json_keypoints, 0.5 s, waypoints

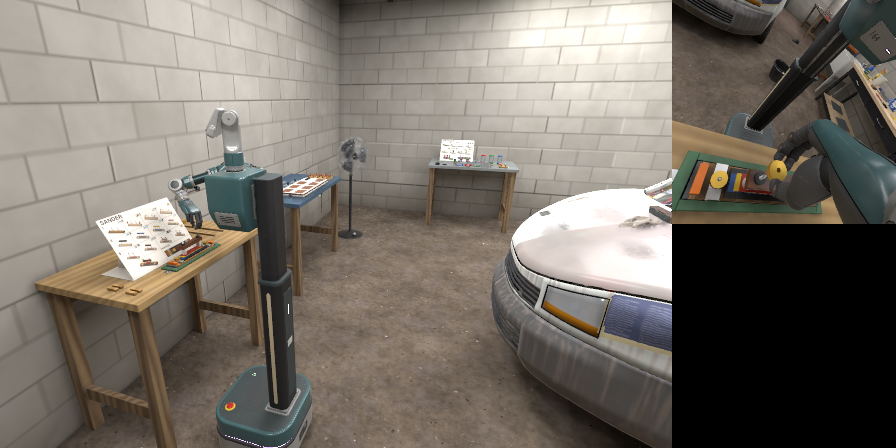R 449 -208 149, -1 1 -100, -94 34 1, 18, tips 15 27 124, 24 62 126, 6 59 125, -10 43 56, -22 42 51. Base. Camera -759 1225 768, 29 -90 -33, -95 -30 0
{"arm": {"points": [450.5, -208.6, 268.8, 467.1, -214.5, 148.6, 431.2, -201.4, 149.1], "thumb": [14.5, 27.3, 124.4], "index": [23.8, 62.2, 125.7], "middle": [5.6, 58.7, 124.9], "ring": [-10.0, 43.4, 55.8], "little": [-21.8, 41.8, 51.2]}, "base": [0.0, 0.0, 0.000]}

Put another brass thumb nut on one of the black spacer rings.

{"arm": {"points": [452.9, -211.3, 250.6, 462.5, -214.5, 130.4, 440.7, -206.6, 130.7], "thumb": [16.5, 42.1, 120.4], "index": [22.9, 54.0, 123.5], "middle": [5.5, 53.6, 122.8], "ring": [-10.2, 43.1, 55.6], "little": [-21.2, 41.0, 51.8]}}
